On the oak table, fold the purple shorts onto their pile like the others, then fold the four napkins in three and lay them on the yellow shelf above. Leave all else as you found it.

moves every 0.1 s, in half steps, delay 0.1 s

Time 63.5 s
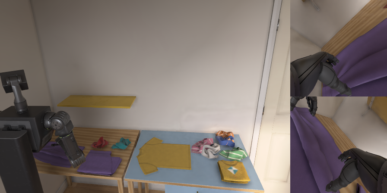C521 R327759625501600504494496600075t513495604i518583605m504583605r489583602l477582589e377718541 L265760651500600501484501401075t512505605i518417605m503417605r489417602l477417588e245717553

R502554524474496501500 L506550517480500504500
R502556516478500500500 L503550512481500504500
R503548510484500498500 L501542508488500503500
R504530504490500499500 L500524504
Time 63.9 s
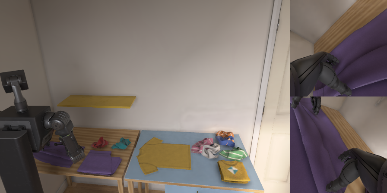C521 R327768629501599489491511599075t513495604i518583605m504583605r489583602l477582589e375717550 L266769654498599489483488402075t512505605i518417605m503417605r489417602l477417588e248716562

L500508500498500500500
hold
hold
hold
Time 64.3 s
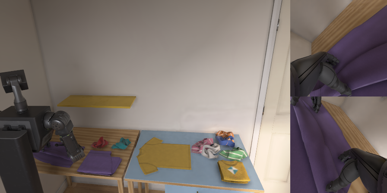C521 R327771630501599486491514599075t513495604i518583605m504583605r489583602l477582589e373717552 L266771654498599487483486402075t512505605i518417605m503417605r489417602l477417588e249716564

L500500498
hold
hold
R498498496
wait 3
